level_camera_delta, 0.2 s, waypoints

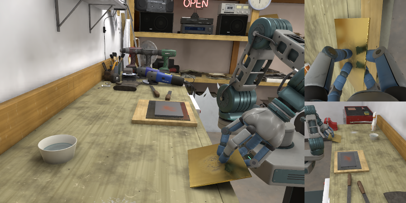R 215 299 523, -59 81 7, 49 42 -77, 23, tips 0 -23 159, 20 0 158, 0 19 161, -23 0 159. Camera 337, 1 28 96, 100 -4 0

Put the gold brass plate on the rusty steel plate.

R492483500499501497477t500512495i489500496m500486494r514500495
